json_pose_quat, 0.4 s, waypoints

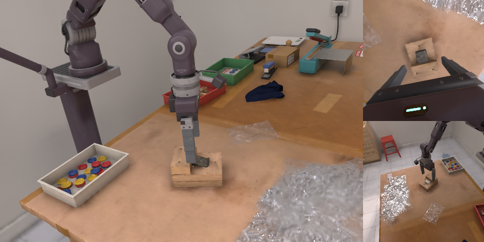R 569 -71 103, 1 0 -100, 50 -87 0, 110. Camera 982 -609 529, -56 68 -46, 80 59 -11
{"arm": {"position": [0.569, -0.071, 0.103], "rotation": [0.001, 0.966, 0.259, 0.004], "gripper": 0.110}}

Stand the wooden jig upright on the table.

{"arm": {"position": [0.565, -0.073, 0.101], "rotation": [0.002, 0.966, 0.259, -0.001]}}
